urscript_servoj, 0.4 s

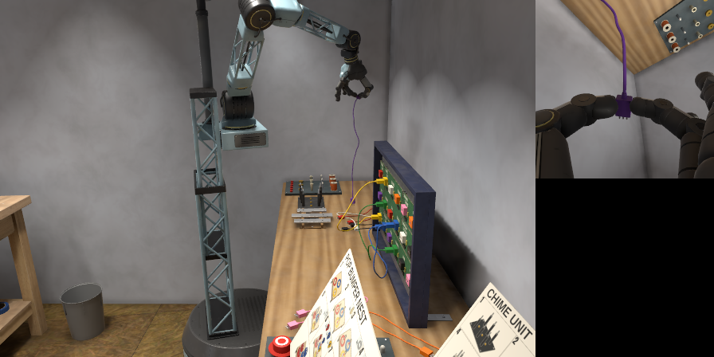R joints 88 43 96 120 -35 48 -103, 612 -66 546, 30 31 -90, -59 80 7, 13, tips 0 -20 157, 30 94 176, 0 16 160, -30 94 177. Torso joints 749. Base. Camera -142 -1966 753, 16 95 -28, 98 -18 -5
servoj([1.5308, 0.7441, 1.6750, 2.0985, -0.6059, 0.8333, -1.8031])
rq_move(233)
set_thumb([0.000, -0.020, 0.157])
set_index([0.030, 0.094, 0.176])
set_middle([0.000, 0.016, 0.160])
set_ring([-0.030, 0.094, 0.177])
set_torso([0.749])
set_base([0.000, 0.000, 0.0000])

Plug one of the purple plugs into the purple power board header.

rq_move(254)
set_thumb([0.000, -0.015, 0.155])
set_middle([0.000, 0.009, 0.157])
set_ring([-0.030, 0.094, 0.176])
set_base([0.000, 0.000, 0.0003])
